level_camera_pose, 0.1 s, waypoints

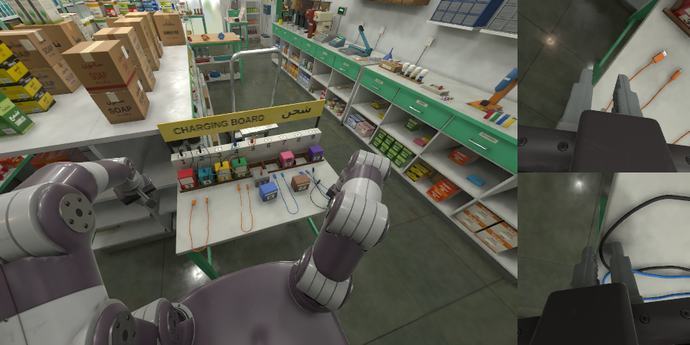R 368 757 452, 0 100 -1, -66 0 75, 18. L -417 540 353, -23 95 23, 72 1 69, 25. Base. Camera 774, 0 74 67, 100 0 0
R592689363500600499434500575018 L396635338477595523572501569025 B500500500

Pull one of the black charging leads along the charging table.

R592691363 L396635338477594524573500568025
